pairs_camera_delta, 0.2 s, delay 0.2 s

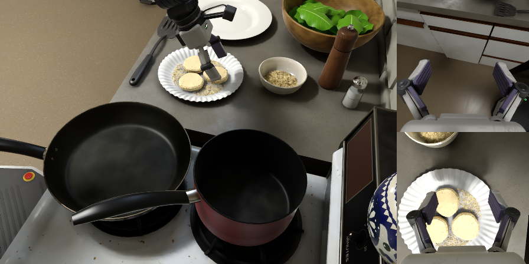R 51 -164 883, 50 64 58, -21 74 -64, 81. L -407 -619 1079, 77 41 48, -7 81 -58, 96. Camera 647, 2 -65 -76

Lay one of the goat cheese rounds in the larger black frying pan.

R: position x=-14 y=-17 z=+36 rotation rx=+0.4 ry=-4.0 rz=-4.1 | L: position x=+0 y=+0 z=+0 rotation rx=+0.0 ry=+0.1 rz=+0.0
